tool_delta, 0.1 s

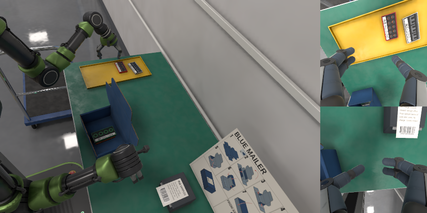R 21 777 306, 28 96 0, 47 -13 -87, 36, tips 0 -27 129, 12 26 131, -12 26 131. L -175 755 964, -1 100 8, 100 0 9, 85, tips 0 52 146, 12 -51 147, -12 -51 147. Base. Camera 913, 12 76 63, 99 -16 0

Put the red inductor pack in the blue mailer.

R500500500500500500501t500499500i500500500m500500500 L548548538502502472501t500500500i500499500m500500500 B500500500
